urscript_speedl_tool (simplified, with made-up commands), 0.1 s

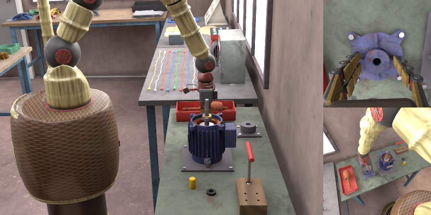R 148 755 1566, 0 100 0, -8 0 -100, 70. Base. Camera 796, -2 39 92, 100 5 0

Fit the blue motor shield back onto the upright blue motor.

speedl(in_tool([0.003, 0.001, 0.000, 0.00, 0.00, 0.00]), a=5)
rq_move(197)
set_base([0.000, 0.000, 0.00])
